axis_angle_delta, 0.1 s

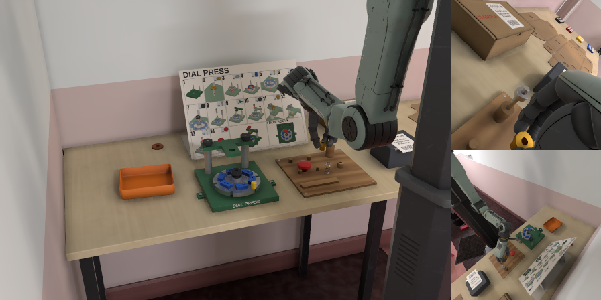R 497 -209 874, 1 0 -100, -4 -100 0, 17, tips 20 37 148, 30 72 149, 8 74 149, -13 50 71. Base. Camera -532 768 1588, 76 -45 -47, -52 -85 -1

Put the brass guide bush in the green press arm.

position: 0.8 3.7 2.2; rotation: 0.00 0.01 1.00 7.5; gripper: 0.2; thumb: 0.1 1.7 -0.5; index: -0.1 -0.7 -0.2; middle: -0.1 -0.9 -0.3; ring: 0.0 0.1 -0.2
base: 0.0 0.0 0.0
